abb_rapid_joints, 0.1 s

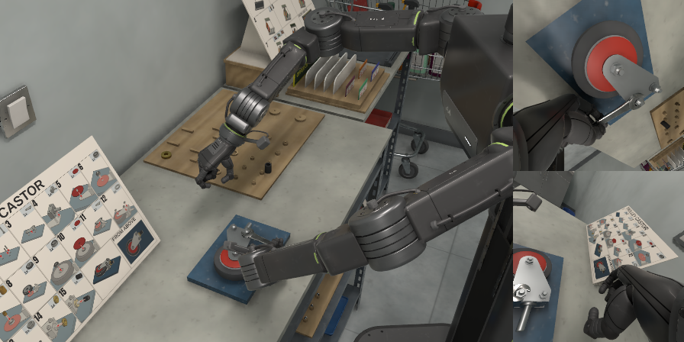R joints 82 30 -101 81 61 -42 40, 625 -83 141, 0 0 -100, 90 43 0, 15, tips 14 20 91, 14 59 91, 5 36 62, -9 34 56, -18 33 50. L joints 75 24 -124 60 -12 54 -120, 490 28 65, -35 -94 0, 0 0 100, 0, tips 14 -43 102, 21 -48 105, 4 -39 102, -9 -36 47, -18 -35 43. Torso joints 839. Base. Camera 580 904 938, -4 -79 -61, -100 5 0
T_ROB_R: MoveAbsJ [81.8,29.9,-101.3,81.0,61.0,-42.3,40.4], vmax, fine, tool0;
T_ROB_R: g_MoveTo 15.0;
T_ROB_R: Set_thumb [14.2,19.9,90.7];
T_ROB_R: Set_index [14.0,58.7,91.5];
T_ROB_R: Set_middle [5.1,36.2,62.0];
T_ROB_R: Set_ring [-8.8,33.5,55.5];
T_ROB_R: Set_little [-18.1,32.6,49.9];
T_ROB_L: MoveAbsJ [74.7,23.5,-124.5,60.3,-12.4,54.4,-119.8], vmax, fine, tool0;
T_ROB_L: g_MoveTo 0.0;
T_ROB_L: Set_thumb [14.0,-42.6,101.6];
T_ROB_L: Set_index [21.0,-48.5,104.8];
T_ROB_L: Set_middle [4.4,-39.2,102.2];
T_ROB_L: Set_ring [-9.0,-36.4,46.9];
T_ROB_L: Set_little [-18.5,-35.2,43.1];
Set_torso [838.8];
Set_base [0.0,0.0,0.0];

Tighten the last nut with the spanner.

T_ROB_R: MoveAbsJ [81.8,29.8,-101.3,80.9,61.0,-42.3,40.4], vmax, fine, tool0;
T_ROB_R: g_MoveTo 15.1;
T_ROB_R: Set_thumb [13.4,20.1,90.5];
T_ROB_R: Set_index [14.0,58.9,91.5];
T_ROB_R: Set_middle [5.2,36.2,62.1];
T_ROB_R: Set_ring [-8.8,33.6,55.5];
T_ROB_R: Set_little [-17.9,32.6,50.0];
T_ROB_L: MoveAbsJ [74.6,22.8,-124.8,57.8,-12.3,57.1,-120.8], vmax, fine, tool0;
T_ROB_L: Set_thumb [14.0,-40.6,101.6];
T_ROB_L: Set_index [21.0,-49.5,104.8];
T_ROB_L: Set_middle [4.4,-40.7,101.9];
T_ROB_L: Set_ring [-8.6,-36.1,46.8];
T_ROB_L: Set_little [-18.1,-35.2,43.1];
Set_base [0.0,-0.1,0.0];
